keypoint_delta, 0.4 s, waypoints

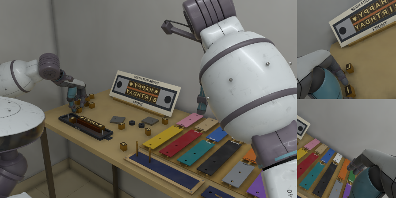R 175 275 670, 0 100 0, 64 0 77, 119, tips 21 -14 152, 30 130 154, 6 130 155. L -322 532 1197, 1 100 3, -43 3 -90, 18, tips 21 -31 153, 23 -85 155, 9 -55 93. Base. Camera 562, 0 38 92, 100 -1 0

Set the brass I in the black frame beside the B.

R500500500 L500502500502500504498500496t501499501i500501500m500501499 B500500500
